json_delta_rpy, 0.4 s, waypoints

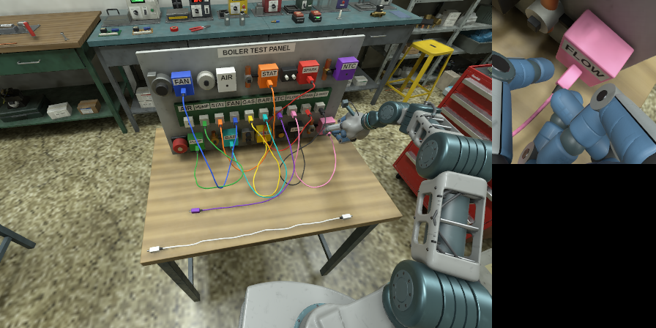R 763 -76 80, 48 42 -77, 36 -90 -26, 6, tips 0 -39 158, -23 0 98, 0 -14 135, -1 0 151. Base. Head 9 50. Camera 18 175 697, 64 10 -76, 15 -99 0

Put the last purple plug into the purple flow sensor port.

{"arm": {"position": {"x": -72.6, "y": -33.3, "z": 35.5}, "rotation": {"roll": 0.0, "pitch": 0.0, "yaw": -0.1}, "grip": 0.06, "thumb": {"thumb_x": 0.0, "thumb_y": 0.1, "thumb_z": 0.0}, "index": {"index_x": -0.1, "index_y": 0.0, "index_z": -0.1}, "middle": {"middle_x": 0.0, "middle_y": 4.0, "middle_z": 5.1}, "ring": {"ring_x": 3.8, "ring_y": 0.0, "ring_z": -2.7}}, "base": {"forward": -0.1, "left": 0.0, "turn_left": 0.0}}
